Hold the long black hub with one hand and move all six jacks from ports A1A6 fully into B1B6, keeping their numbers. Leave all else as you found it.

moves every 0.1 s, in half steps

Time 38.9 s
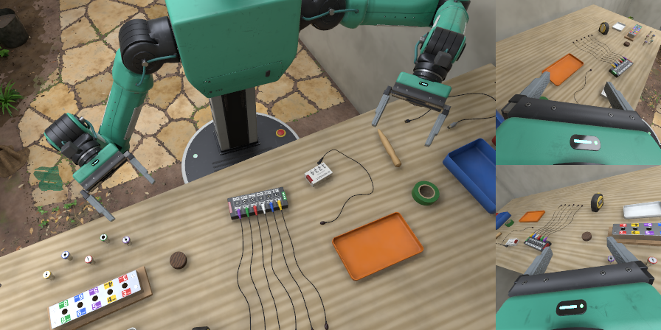C558 R424683342569540439430512429110e372742420 L575668371455547424416506554110e637676491

R498498502 L498498502
R498496502 L498494502
R498486500e500488500 L498486502e500490498
R498474500e502474502 L500474502e500476500
R498464502e502464502 L500464502e500464500
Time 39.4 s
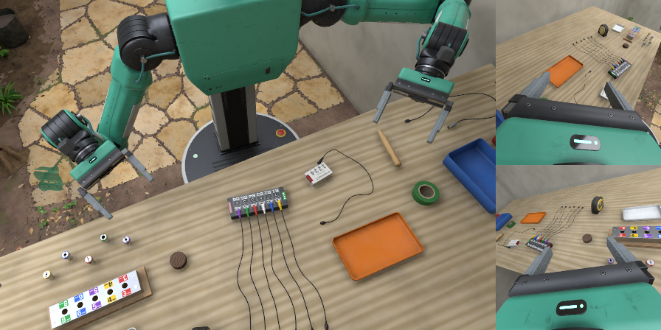C558 R424679342569540439430512429110e372739419 L575664371455547424416506554110e637674491

R498456502e497458497 L498456502e502460498
R498446502e493452487 L498446502e501460494
R500450502e496454491 L498450502e501460494
R500458500e500460500 L498456502e500460498
R498460500e502460502 L498458502e500460498
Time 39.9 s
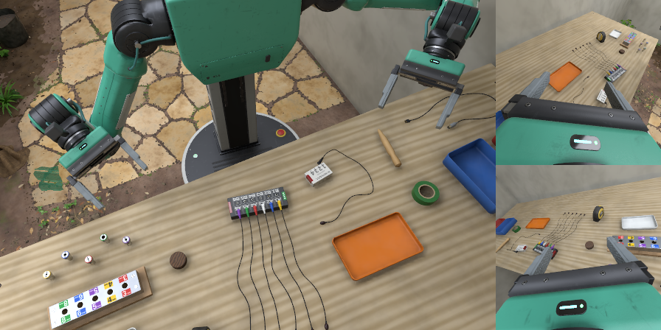C558 R424666342569540439430512429110e371727418 L575651371455547424416506554110e638662490

R498458502e502460502 L498458502e500460498
R498458502e500460502 L500458502e500460498
R498458502e500460500 L500458502e500462498
R498458502e500460500 L498458502e500462498
R498456502e500458498 L498456502e500460498
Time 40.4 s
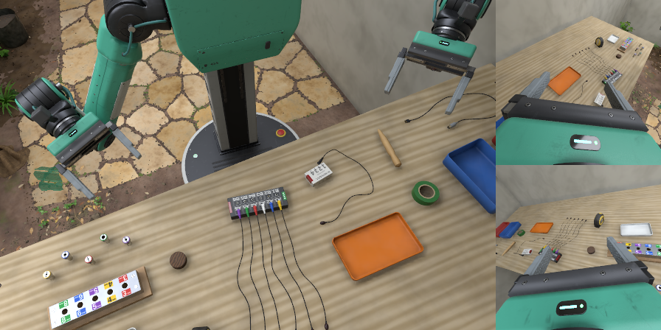C558 R424655342569540439430512429110e371715418 L575640371455547424416506554110e637651490

R498458500e500460500 L498458502e500460498
R498458500e500460500 L498458502e500460498
R498458502e500460500 L498458502e500460498
R498460502e502460500 L498460502e500462498
R498464502e503464505 L498464502e500462500
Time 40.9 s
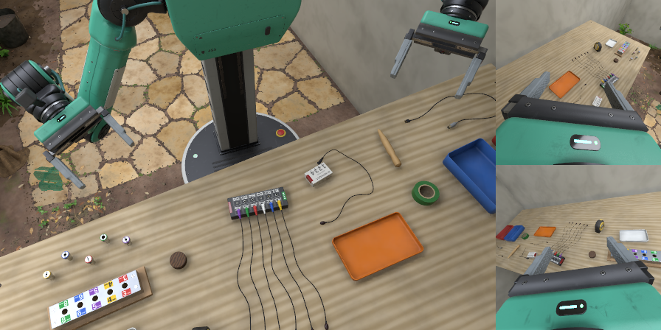C558 R424644342569540439430512429110e371704418 L575629371455547424416506554110e637639490

R500472502e507468513 L498470502e499464504
R500484502e506480509 L498482502e498478502
R498494502
hold
hold
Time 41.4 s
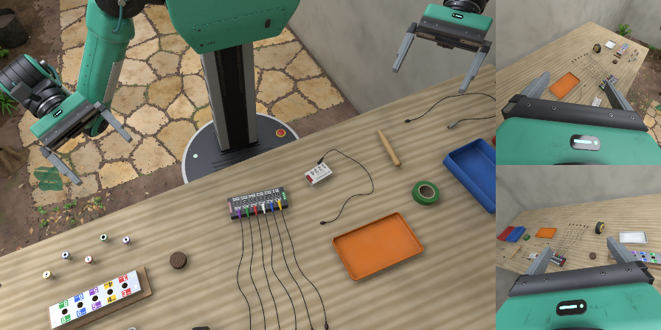C558 R424641342569540439430512429110e372700420 L575626371455547424416506554110e637634491

hold
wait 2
R504496501498498498500
R513492501495494497500e502500498
R523486501492490494500e499500496
R533480503488486492500e501500496
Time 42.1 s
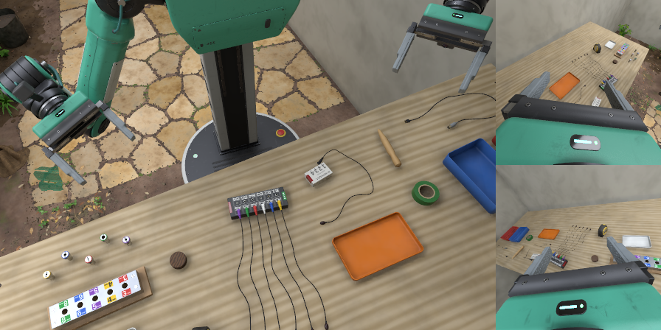C558 R427639342572536441434511426110e372700419 L575626371455547424416506554110e637634491

R544476504483482489500e505502495
R551470507480480486500e507502494 L500498502
R558462510479478480500e507502494
R562456513478476476500e509502494
R563452515475476473500e510502492
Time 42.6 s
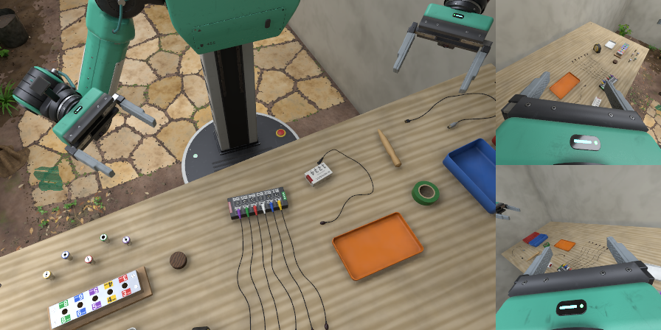C558 R442631344587514452451505413110e374700418 L575626371455547424416506554110e637634491

R563446516475478469500e510504492
R560440519476480465500e510504492
R553438519477482460500e512504491
R547438516480486457500e512504491
R540440512486490454500e514504491
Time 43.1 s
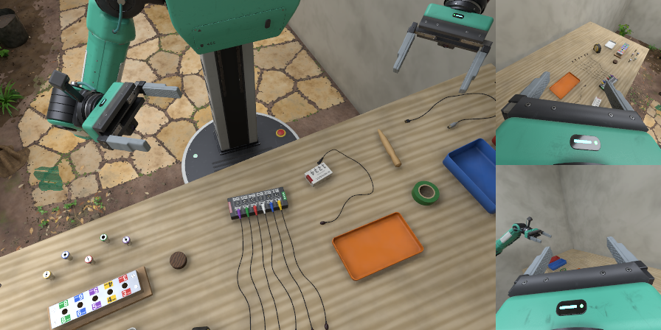C558 R458615348592474470468499405110e376700415 L575626371455547424416506554110e637634491

R531444503489496451500e515504493
R523454493495500452500e514504491
R518466482504506454500e516506490
R516480472513512456500e518506490
R515498460520516461500e516504490
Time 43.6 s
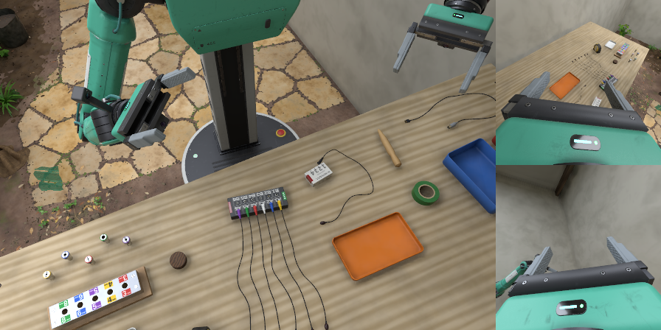C558 R465604344570437467467513406110e380701412 L575626371455547424416506554110e637634491

R516520451526522470500e514504491
R521542446534524478500e514504491
R525562447538526487500e511500487
R530580452541528499500e507498486
R534594461543528509500e505496485
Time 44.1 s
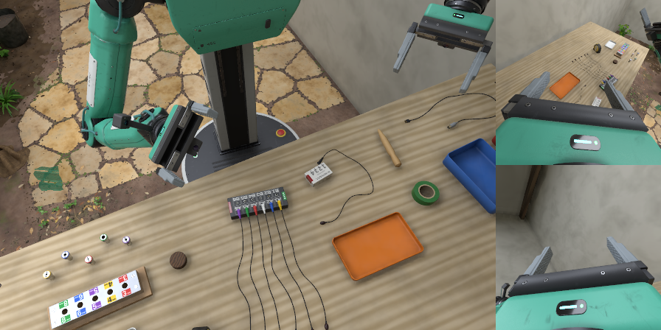C558 R472618329548443433452547426110e384702409 L575626371455547424416506554110e637634491

R535606472543526517500e505496485
R533616482543524525500e505496485
R532622495542520532500e502494483
R528624508541516536500e502494483
R523624519540514540500e505496485
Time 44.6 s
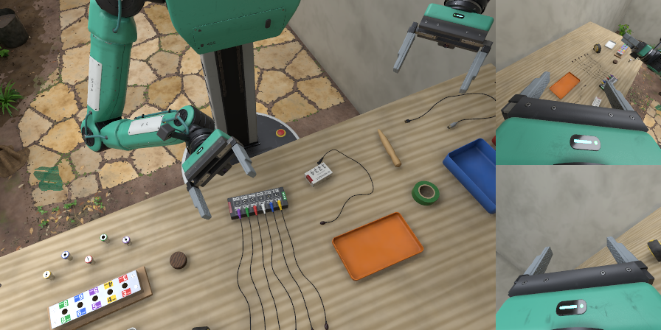C558 R482651326539487409426554461110e385702406 L575626371455547424416506554110e637634491

R517620529538510543500e505496485
R513616538536506543500e503496487
R506606544534504542500e503496487
R500596545530502540500e504496489
R494584546527500539500e504498491
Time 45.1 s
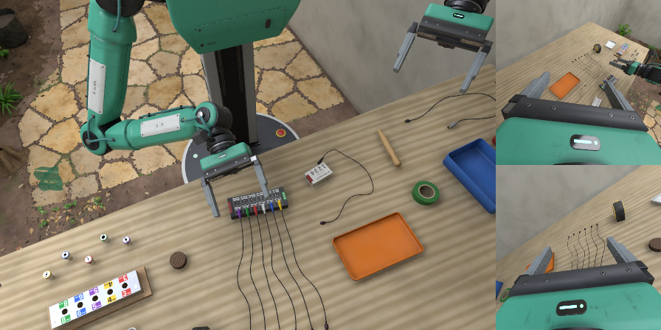C558 R486682336529531410406529480110e386701404 L575626371455547424416506554110e637634491

R492574545524498535500e504498491
R489560541520498532500e504498491
R488548536516498527500e503498493
R490538529515498521500e503500495
R491528525512498516500e503500495
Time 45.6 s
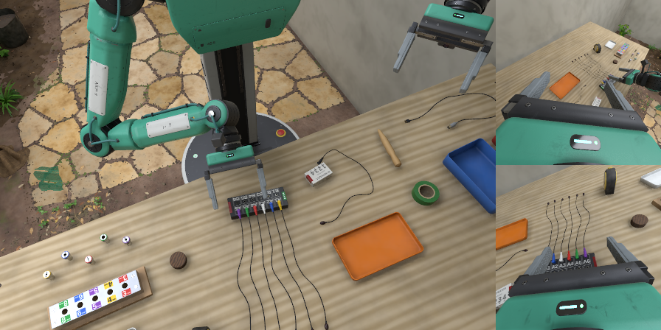C558 R483698346519554418402504481110e387700402 L575626371455547424416506554110e637634491

R493516516507498511500
R495506507
R497500503
hold
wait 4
R497498503
